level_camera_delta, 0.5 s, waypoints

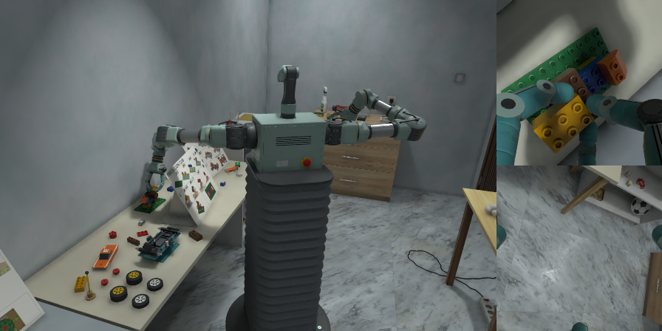R 481 508 1830, -39 81 44, 54 -18 82, 142, tips 0 -82 147, 71 41 147, -71 41 147. L -503 820 1702, -15 89 -43, -29 -46 -84, 25, tips 0 16 143, 23 -2 144, -22 -2 144. Base. Camera 901, 1 37 93, 100 -2 0

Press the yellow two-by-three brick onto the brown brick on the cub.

R501500498500500500500 L500500499499499500528t500515503i509485502m488486503 B499500500
